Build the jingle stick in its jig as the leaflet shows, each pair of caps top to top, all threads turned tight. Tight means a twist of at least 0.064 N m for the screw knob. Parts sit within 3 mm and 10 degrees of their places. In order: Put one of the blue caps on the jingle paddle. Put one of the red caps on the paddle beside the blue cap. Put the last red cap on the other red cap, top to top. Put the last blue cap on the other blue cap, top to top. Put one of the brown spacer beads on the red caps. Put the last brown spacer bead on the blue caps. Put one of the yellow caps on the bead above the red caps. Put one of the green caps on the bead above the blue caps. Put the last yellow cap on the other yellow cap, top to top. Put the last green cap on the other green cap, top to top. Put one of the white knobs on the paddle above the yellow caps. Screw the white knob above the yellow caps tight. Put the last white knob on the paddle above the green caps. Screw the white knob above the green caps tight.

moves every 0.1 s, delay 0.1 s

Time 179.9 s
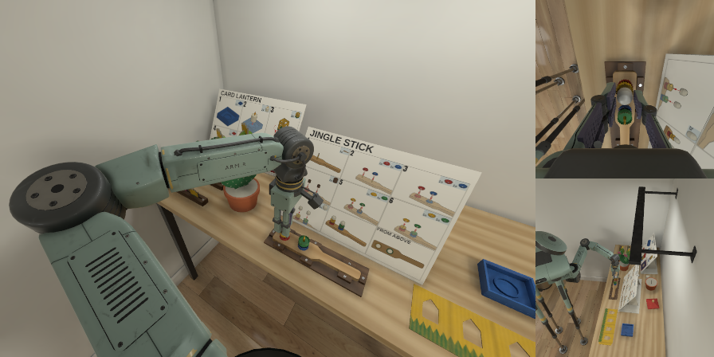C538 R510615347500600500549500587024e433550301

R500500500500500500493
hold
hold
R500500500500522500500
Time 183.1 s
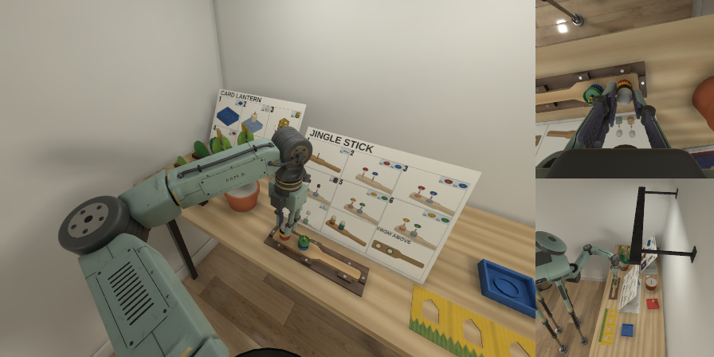C538 R510615347500600500428500569032e432571306

R500500500500459500500
R499500500500450500500e498488496
R499500500500447500500
R500499500500447500500e500486497
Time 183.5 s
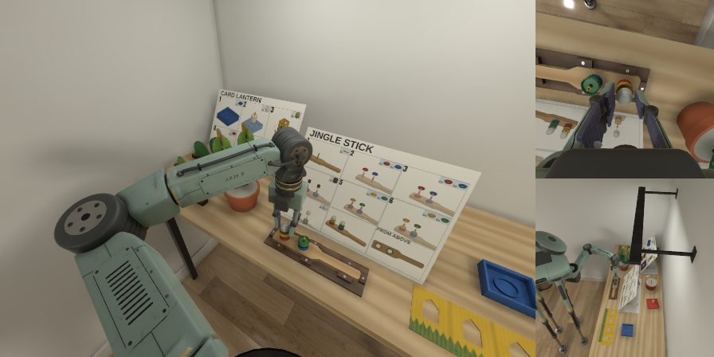C538 R510615347500600500402500519032e431567305

R501500499500449500500
R500500499500449500500e500485496
R500500500500449500500
R500499500500447500500e500486496
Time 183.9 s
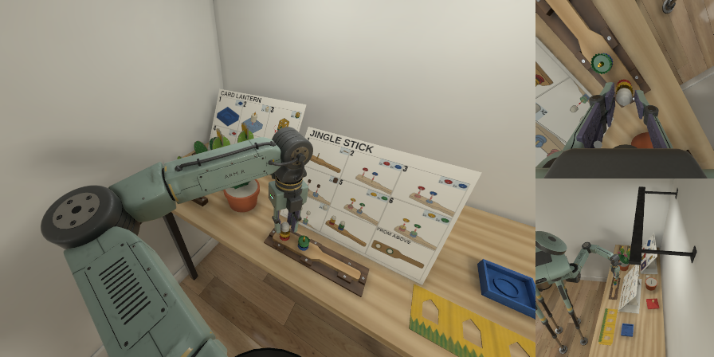C538 R510615347500600500416500446032e431561304

R500500500500448500500
R500500500500448500500e501485496
R500500500500448499500
R500500500500448500500e502482495
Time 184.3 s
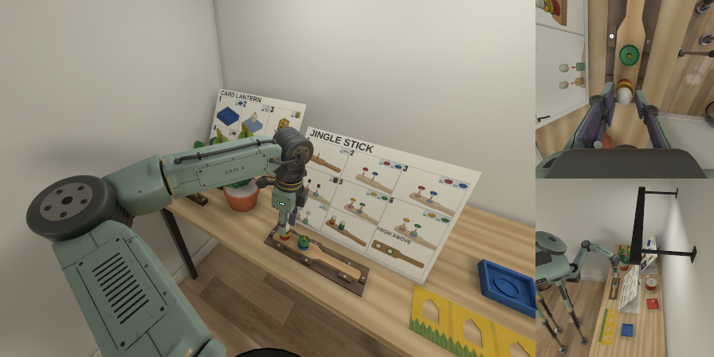C538 R510615347500600500476500403032e432555302

R500500500500448500500
R501499500500448500500
R500500500500447500500e499499499
R500500500500447500500
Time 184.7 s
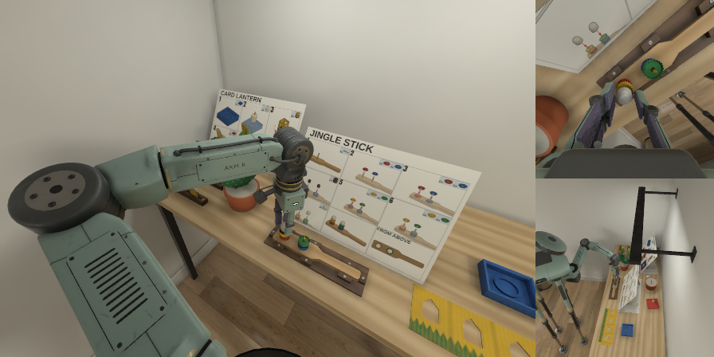C538 R510615347500600500541500409032e433550301

R501500500500447499500e499502500
R501500500500447500500e499501500
R500500500500448500500
R500500501500448500500e500499500
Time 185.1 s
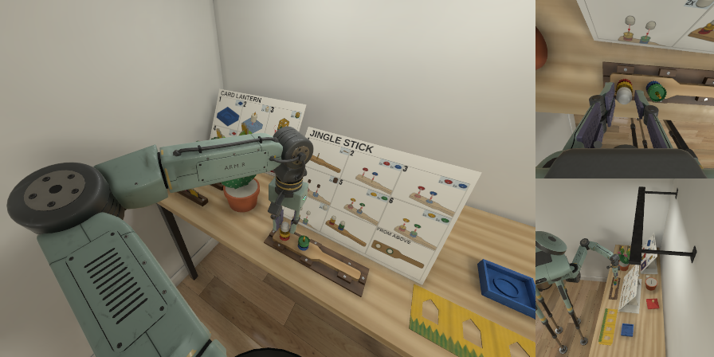C538 R510615347500600500593500462032e433551301

R500500500500448500500e499502500
R500501500500448500500
R500500500500448500500e500502501
R500499500500449500500
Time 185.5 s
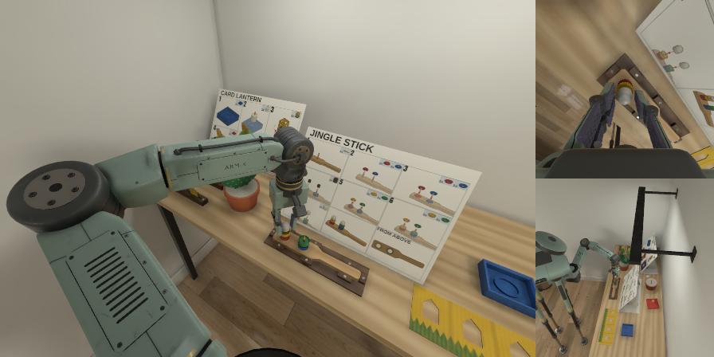C538 R510615347500600500593500537032e433549301

R500500500500452500487
R500500500500469500500
R500500500
hold
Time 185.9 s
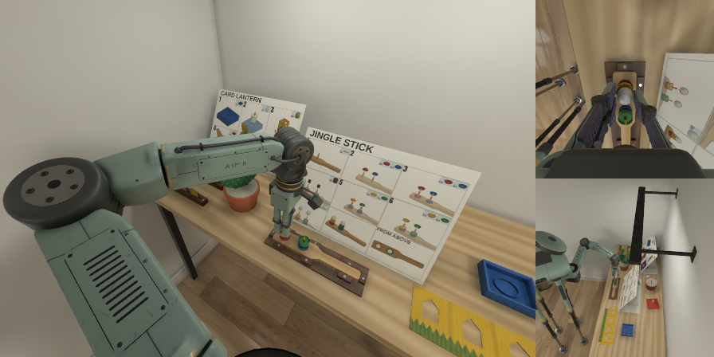C538 R510615347500600500552500586024e433548301

R500500500500501500493
hold
hold
R500500500500521500500
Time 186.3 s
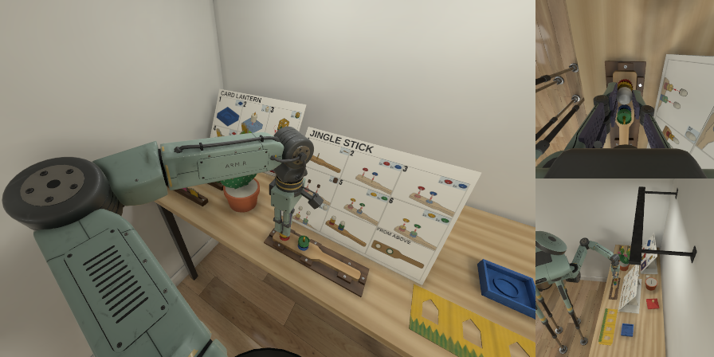C538 R510615347500600500552500585023e433548301

R500500500500542500500
R500500500500552500500e497516504
R500500500500551500500
R500500500500552500500
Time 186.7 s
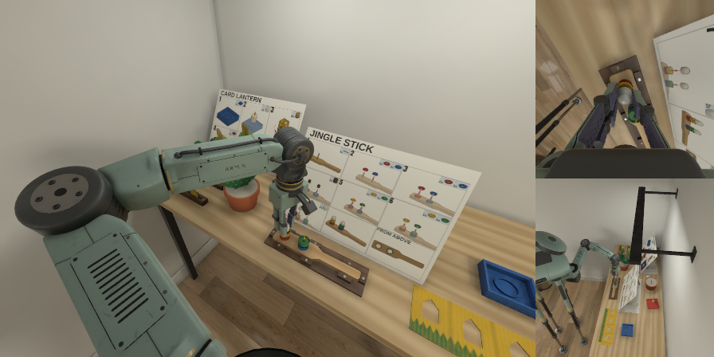C538 R510615347500600500586500552023e432553302

R500500500500552500500e498516504
R500500500500551500500
R500500499500552500500e498513502
R500500499500552500500
